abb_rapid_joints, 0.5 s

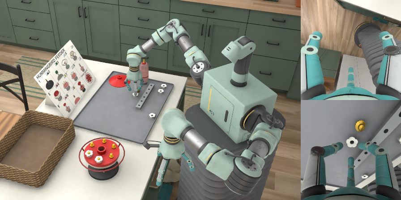R joints 55 107 -92 94 -97 62 16, 185 -668 57, 0 1 -100, -65 76 0, 46, tips 0 -31 146, 26 15 146, -27 16 146. L joints 109 36 -86 111 -112 121 -54, 429 142 324, 0 0 -100, 0 -100 0, 142, tips 0 82 147, 71 -41 147, -71 -41 147. Torso joints 387. Base. Camera 921 884 1362, -37 -68 -63, -88 47 1
T_ROB_R: MoveAbsJ [54.6,107.3,-92.3,93.9,-97.1,62.4,15.7], vmax, fine, tool0;
T_ROB_R: g_MoveTo 45.5;
T_ROB_R: Set_thumb [0.0,-30.9,146.2];
T_ROB_R: Set_index [26.4,15.2,146.3];
T_ROB_R: Set_middle [-26.7,15.8,145.9];
T_ROB_L: MoveAbsJ [108.6,35.6,-86.3,110.9,-112.1,121.1,-54.3], vmax, fine, tool0;
T_ROB_L: g_MoveTo 142.1;
T_ROB_L: Set_thumb [0.0,82.0,146.6];
T_ROB_L: Set_index [71.1,-41.0,146.5];
T_ROB_L: Set_middle [-71.1,-41.0,146.5];
Set_torso [387.0];
Set_base [0.0,0.0,0.0];

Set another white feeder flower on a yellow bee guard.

T_ROB_R: MoveAbsJ [54.6,107.3,-94.1,92.4,-95.5,60.7,14.2], vmax, fine, tool0;
T_ROB_R: g_MoveTo 45.7;
T_ROB_R: Set_thumb [0.0,-30.1,146.2];
T_ROB_R: Set_index [25.8,14.4,146.2];
T_ROB_R: Set_middle [-26.8,15.9,145.9];
Set_base [-0.1,-0.1,0.0];
